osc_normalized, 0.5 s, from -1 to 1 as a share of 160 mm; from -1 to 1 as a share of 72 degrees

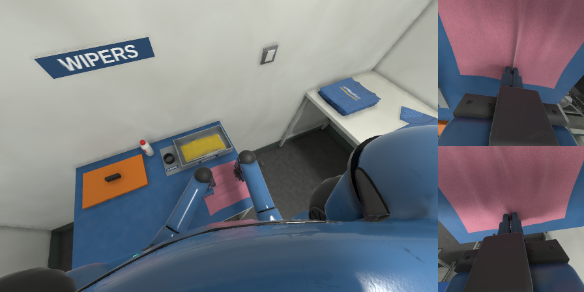R 371 -221 13, 0 0 -100, 99 13 0, 7. L 346 -24 14, 1 0 -100, -99 -13 -1, 4. Base. Head -16 58. Camera 94 -18 854, 51 -14 -85, -27 -96 0

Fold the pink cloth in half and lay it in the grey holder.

[0.003, 0.001, 0.050, 0.003, -0.015, 0.000, 0.83, 0.004, 0.001, 0.053, 0.003, -0.015, 0.000, 1.00, 0.000, 0.000, 0.000, 0.000, 0.000]
